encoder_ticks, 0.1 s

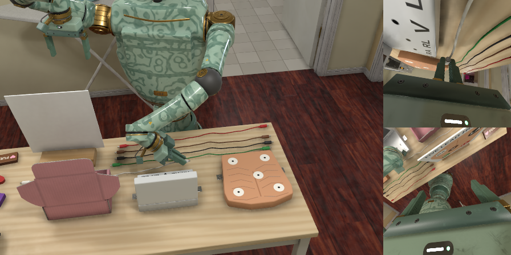R joints 143 44 -101 101 -102 131 -169, 419 -214 423, 0 0 -100, 0 -100 0, 110. L joints 93 4 -116 67 138 -136 42, 488 160 56, -20 67 -72, -96 -29 -1, 11. Torso joints 299. Base. Camera 1459 399 1080, -74 -15 -66, -18 98 -2
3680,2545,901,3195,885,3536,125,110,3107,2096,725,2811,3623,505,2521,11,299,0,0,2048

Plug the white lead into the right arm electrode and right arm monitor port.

3680,2545,901,3195,885,3536,124,110,3128,2174,737,2887,3621,480,2535,0,299,0,0,2048
